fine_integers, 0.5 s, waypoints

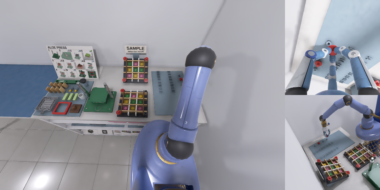R 534 -212 90, 0 -1 -100, 1 100 -1, 10, tips 0 -12 146, 11 7 146, -12 7 146. Base. Head 1 57. Camera 10 152 734, 54 1 -84, 2 -100 0
53362,-21191,9033,-130,-31405,122,995,0,-1181,14629,1132,653,14609,-1208,719,14605,0,0,0,244,9944

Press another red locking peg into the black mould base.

42386,-5931,9958,-136,-31371,51,0,0,-232,14130,-189,-98,13878,16,-27,13901,12,-15,0,237,9940
